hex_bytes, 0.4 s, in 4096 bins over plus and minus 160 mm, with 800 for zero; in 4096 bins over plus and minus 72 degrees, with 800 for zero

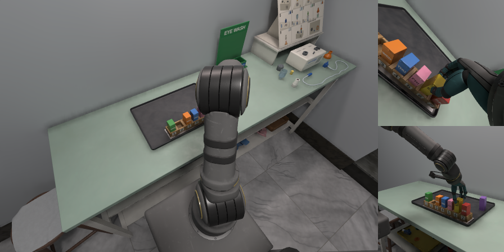R 90 574 563, -1 100 0, -53 0 85, 27, tips 13 19 104, 17 59 105, 3 60 105. Base. Camera 666, 0 80 60, 100 0 0

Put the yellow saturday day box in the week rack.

8037FE866800800800D7C800800800800800800800800800800800800
